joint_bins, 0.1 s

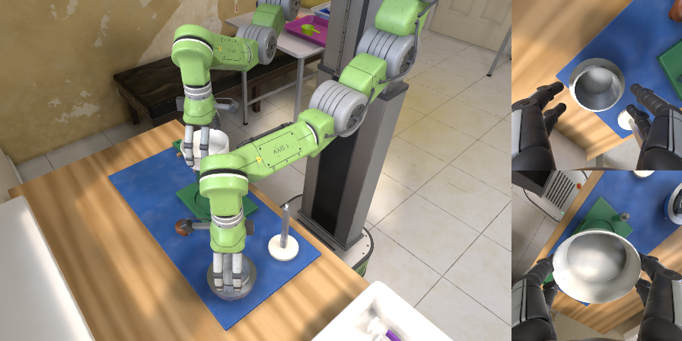R joints -24 -10 65 61 112 157 94, 466 -28 214, 0 -1 -100, 74 67 0, 107, tips 19 -63 148, 18 60 147, -18 60 147, -18 -61 147. L joints 3 11 41 44 40 -119 86, 578 221 107, 0 0 -100, -67 -74 0, 98, tips 18 57 147, 18 -57 147, -18 -57 147, -18 57 147. Torso joints 791. Base. Camera 813 587 770, -47 -57 -68, -77 64 0

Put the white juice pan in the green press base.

127 133 107 138 140 114 141 186 128 128 128 128 128 128 128 128 128 128 128 128 128 128 128 128 128 128 128 199 128 128 128 128 128 128 128 128 128 128 128 128 128 128 128 128
